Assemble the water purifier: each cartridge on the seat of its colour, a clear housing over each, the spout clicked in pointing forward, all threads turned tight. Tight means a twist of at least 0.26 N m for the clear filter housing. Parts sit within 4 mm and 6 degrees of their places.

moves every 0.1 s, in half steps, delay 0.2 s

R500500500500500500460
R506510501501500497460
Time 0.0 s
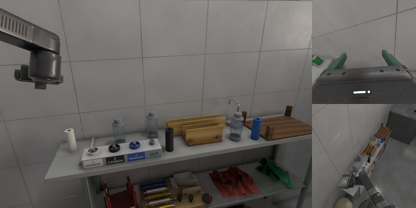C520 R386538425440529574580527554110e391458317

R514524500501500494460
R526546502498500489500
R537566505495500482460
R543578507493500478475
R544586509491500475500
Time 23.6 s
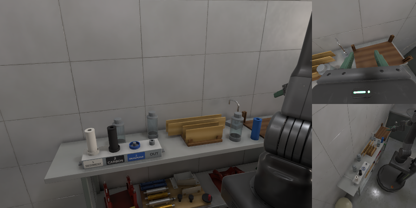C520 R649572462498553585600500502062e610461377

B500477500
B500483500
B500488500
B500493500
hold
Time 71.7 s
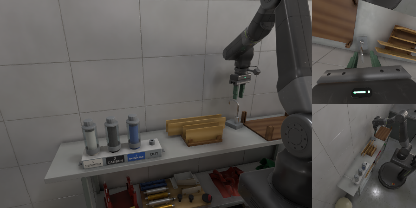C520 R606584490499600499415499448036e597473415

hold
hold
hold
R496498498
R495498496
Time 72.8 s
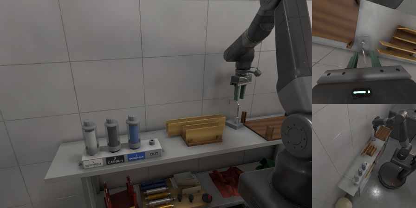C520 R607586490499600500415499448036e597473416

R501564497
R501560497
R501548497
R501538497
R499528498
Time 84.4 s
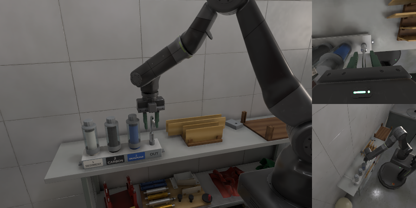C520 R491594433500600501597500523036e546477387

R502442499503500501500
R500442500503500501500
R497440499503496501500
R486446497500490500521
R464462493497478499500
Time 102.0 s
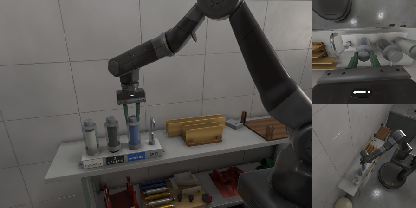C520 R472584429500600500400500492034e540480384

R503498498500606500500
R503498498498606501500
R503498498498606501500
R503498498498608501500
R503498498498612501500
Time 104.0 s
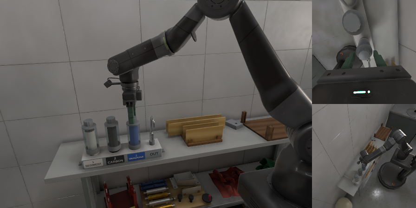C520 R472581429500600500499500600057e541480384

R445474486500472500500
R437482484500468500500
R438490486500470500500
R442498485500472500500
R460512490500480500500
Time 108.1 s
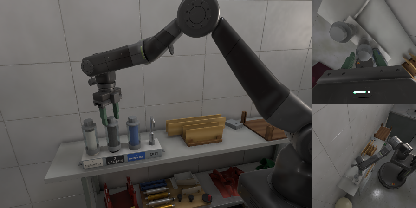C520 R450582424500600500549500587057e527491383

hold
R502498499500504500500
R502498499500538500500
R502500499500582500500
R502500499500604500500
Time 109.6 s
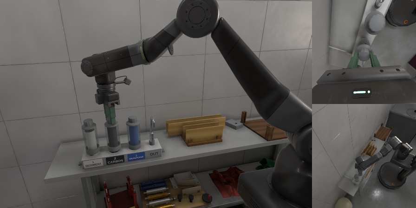C520 R450583424500600500552500415034e527491383

R503500498500608500500
R503500498500608500500
R503500498500610500500
R503500498500610500500
R503500498500608500500
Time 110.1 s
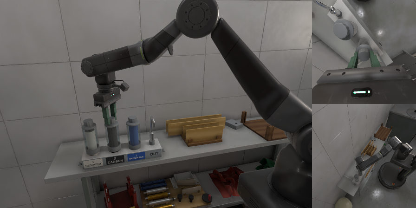C520 R450583424500600500443500418034e527491383

R503500498500608500500
R503500498500610500500
R503500498500610500500
R502500496500610500500
R502500496500610500500
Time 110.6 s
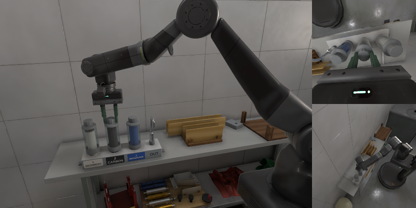C520 R450583424500600500400500508034e527491383

R502500496500608500500
R502500496500608500500
R501500497500610500500
R501500497500610500500
R501500497500606500500
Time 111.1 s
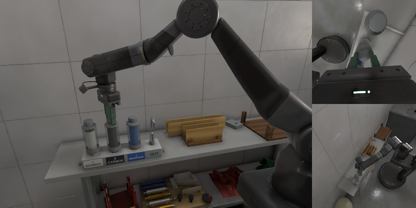C520 R450583424500600500448500585034e527491383

R501498497500570500500
R501498497500528500500
hold
hold
R502498499500498500513
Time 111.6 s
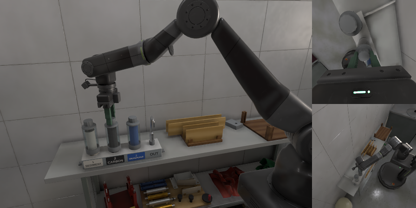C520 R451583424500600500510500600034e527491383

hold
hold
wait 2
R502498499
R502498499501496502500
R502498499501462502500
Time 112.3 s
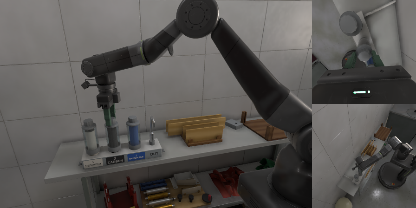C520 R450583424500600500509500600047e527491383

R503498498500420500500
R502498499500398500500
R502498499500392500500
R503498501500390500500
R503498501500390500500
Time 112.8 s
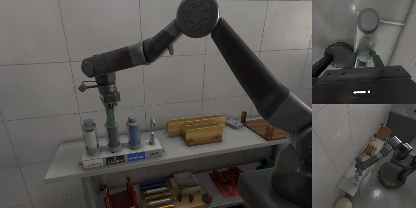C520 R450583424500600500450500586047e527491383

R503498498500390500500
R503498498500392500500
R502498499500392500500
R502498499500390500500
R502500499500390500500
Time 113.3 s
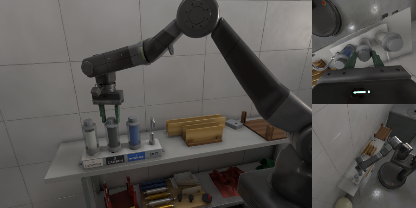C520 R450583424500600500400500500047e527491383

R502498499500392500500
R503498501500392500500
R504498499501390502500
R503498498501390502500
R502498499500392500500
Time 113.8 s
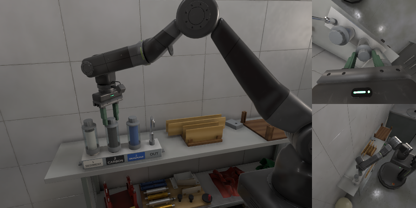C520 R450583424500600500460500408047e527491383

R502498499500392500500
R502498499500390500500
R502498499500390500500
R502500499500392500500
R503498501501392502500
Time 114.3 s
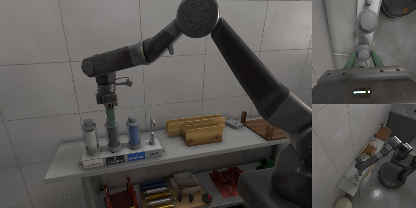C520 R450583424500600500551500414047e527491383

R503498501501390502500
R503498498500390500500
R503498498500392500500
R502498499501392502500
R502498499501390502500
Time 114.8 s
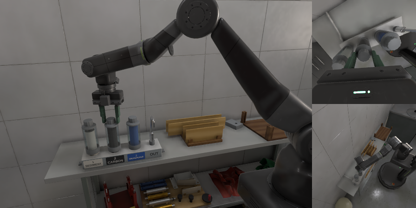C520 R450583424500600499600500501047e527491383

R502498499500390500500
R502498499500394500500
R502498499500430500500
R503498498501472502500
hold
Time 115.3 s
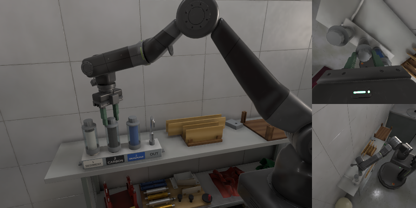C520 R450583424500600500554500584047e527491383

R502498499500500500481
hold
hold
hold
hold
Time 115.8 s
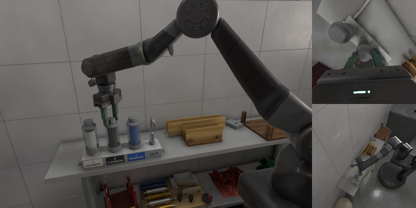C520 R450583424500600500549500587039e527491383

hold
R503498498500504500500
R502498499500538500493
R502498499500582500504
R503498498500604500500
R503498498500608500500
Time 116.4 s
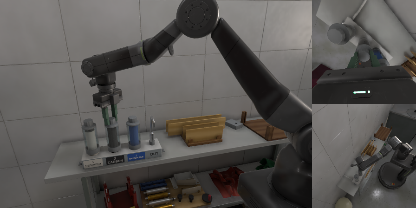C520 R450583424500600500566500575034e527491383

R503498498500608500500
R503498498500610500500
R503498498500610500500
R503498498500608500500
R503498498500608500500
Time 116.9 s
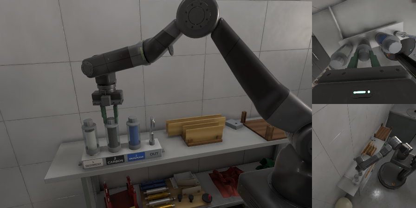C520 R450584424500600500598500481034e527491383

R503498498500610500500
R503498498500610500500
R503498498500610500500
R503498498500610500500
R503498498500608500500
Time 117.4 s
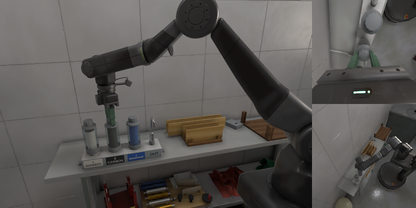C520 R450584424500600500533500406034e527491383

R503498498500608500500
R503498498500610500500
R503498498500610500500
R503498498500608500500
R503498498500608500500
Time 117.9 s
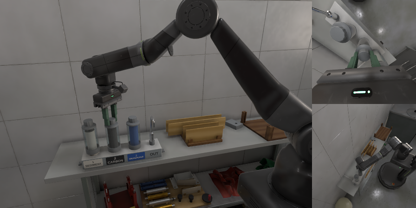C520 R450584424500600500443500418034e527491383

R503498498500610500500
R503498498500610500500
R503498498500610500500
R503498498500610500500
R503498498500608500500
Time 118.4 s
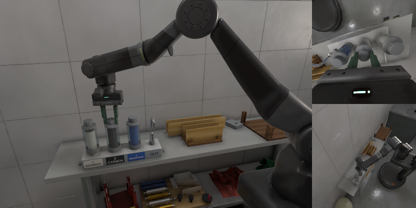C520 R450584424500600500402500519034e527491383

R503498498500608500500
R503498498500610500500
R503498498500610500500
R503498498500606500500
R503498498500572500500
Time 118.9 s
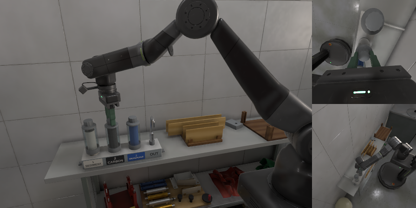C520 R450584424500600500457500590034e527491383

hold
R503498498500504500500
hold
R503498498500500500513
hold
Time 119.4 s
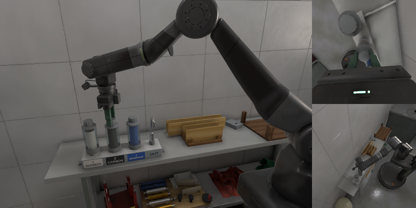C520 R450584424500600500509500600034e527491383

hold
hold
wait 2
R500498500500498500500
R502498499500466500500
R502498499501426502500
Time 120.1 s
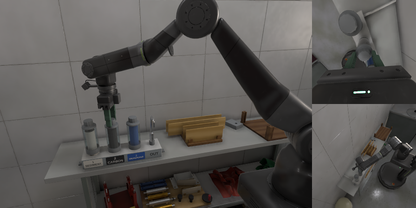C520 R451584424500600500509500600047e527491383

R502498499501406502500
R502498499500402500500
R502498499500402500500
R503498501500402500500
R504498499500402500500
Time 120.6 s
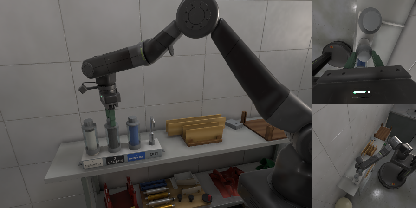C520 R450584424500600500446500584047e527491383

R503498498500402500500
R502498499500402500500
R502498499500402500500
R502498499500402500500
R502498499500402500500
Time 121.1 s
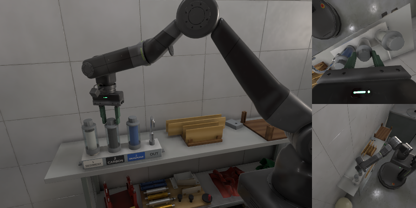C520 R450584424500600500400500497047e527491383

R502498499500402500500
R502498499501402502500
R503498501501402502500
R504498499500404500500
R503498498500436500500
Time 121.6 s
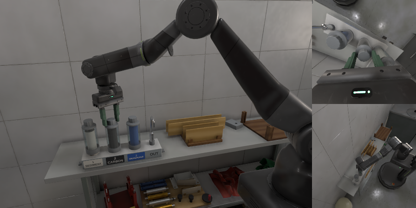C520 R450584424499600500444500417047e527491383

R502498499500476500500
hold
R502500499500500500481
hold
hold
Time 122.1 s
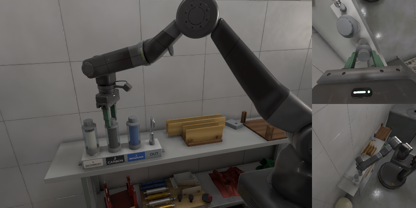C520 R450584424500600500479500402047e527491383

hold
R503498498500502500500
R503498498500536500500
R503498498500580500493
R503498498500602500504
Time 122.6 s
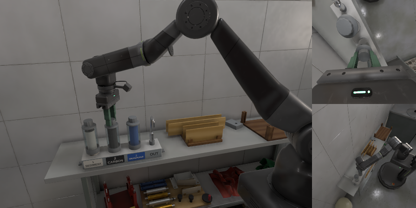C520 R450584424500600500478500402034e527491383

R502498499500606500500
R502498499500606500500
R503498498500606500500
R503498498500606500500
R503498498500606500500
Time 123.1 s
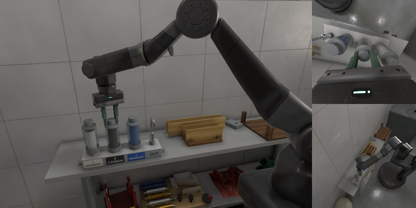C520 R450584424500600500410500456034e527491383

R503496498500606500500
R503496498500606500500
R503496498500606500500
R503496498498608501500
R503496498498608501500
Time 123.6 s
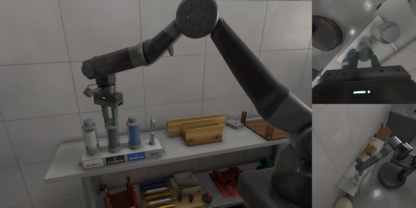C520 R450585424500600500415500553034e527491383

R504496499499608498500
R504498499499578498500
R506498498500536500500
R506498498500514500490
hold
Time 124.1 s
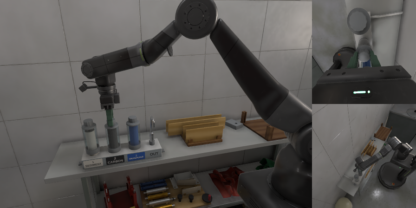C520 R450584424500600500486500599035e527492383

R503498498500506500504
hold
hold
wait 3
R504498499500506500523
hold
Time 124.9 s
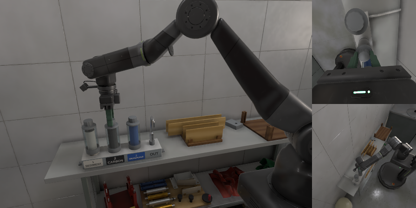C520 R450584424499600500490500599034e527491383

hold
hold
R502492499
R501474497
R492460496502494499500
